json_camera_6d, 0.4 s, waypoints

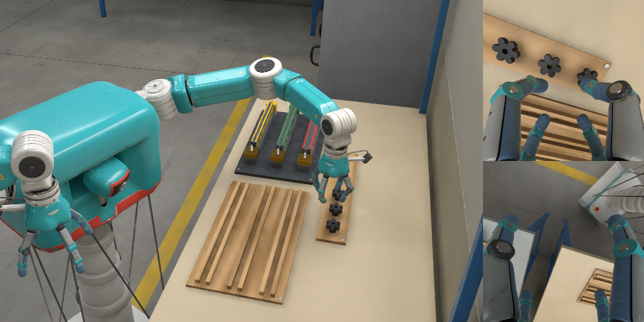R -351 168 1045, 0 83 56, 64 -43 64, 126, tips 0 -73 123, 72 0 123, 0 72 123, -72 0 123. L 240 86 1481, 0 84 55, 78 35 -52, 55, tips 0 35 123, 34 0 123, 0 -34 123, -34 0 123. Base. Camera 1871, 0 -83 -56
{"right": {"position": [-0.351, 0.168, 1.045], "rotation": [-0.767, -0.359, 0.532, 0.642, -0.429, 0.635], "gripper": 0.126, "thumb": [0.000, -0.073, 0.123], "index": [0.072, 0.000, 0.123], "middle": [0.000, 0.072, 0.123], "ring": [-0.072, 0.000, 0.123]}, "left": {"position": [0.240, 0.086, 1.481], "rotation": [0.628, -0.427, 0.651, 0.778, 0.345, -0.524], "gripper": 0.055, "thumb": [0.000, 0.035, 0.123], "index": [0.034, 0.000, 0.123], "middle": [0.000, -0.034, 0.123], "ring": [-0.034, 0.000, 0.123]}, "base": [0.000, 0.000, 0.000]}

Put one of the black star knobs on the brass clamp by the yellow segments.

{"right": {"position": [-0.351, 0.168, 1.045], "rotation": [-0.767, -0.360, 0.531, 0.642, -0.434, 0.632], "gripper": 0.126, "thumb": [0.000, -0.073, 0.123], "index": [0.072, 0.000, 0.123], "middle": [0.000, 0.072, 0.123], "ring": [-0.072, 0.000, 0.123]}, "left": {"position": [0.247, 0.140, 1.464], "rotation": [0.310, -0.534, 0.787, 0.951, 0.176, -0.255], "gripper": 0.058, "thumb": [0.000, 0.035, 0.123], "index": [0.035, 0.000, 0.123], "middle": [0.000, -0.035, 0.123], "ring": [-0.036, 0.000, 0.123]}, "base": [0.000, 0.000, -0.001]}
